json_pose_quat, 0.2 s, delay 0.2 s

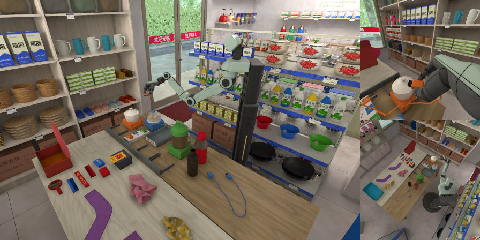R 831 -136 320, 32 49 -81, 93 -31 18, 10, tips 19 37 148, 21 77 149, 8 53 76, -13 51 68. Base. Camera 293 1626 1043, 10 -86 -49, -99 -11 -1
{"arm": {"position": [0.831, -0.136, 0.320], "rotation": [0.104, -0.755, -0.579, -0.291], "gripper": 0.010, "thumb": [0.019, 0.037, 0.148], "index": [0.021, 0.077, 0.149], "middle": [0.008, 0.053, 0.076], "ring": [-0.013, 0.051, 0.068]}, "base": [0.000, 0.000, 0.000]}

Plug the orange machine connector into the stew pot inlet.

{"arm": {"position": [0.867, -0.161, 0.226], "rotation": [0.101, -0.811, -0.499, -0.287], "gripper": 0.000, "thumb": [0.022, 0.061, 0.140], "index": [0.025, 0.054, 0.142], "middle": [0.008, 0.053, 0.077], "ring": [-0.013, 0.051, 0.067]}}
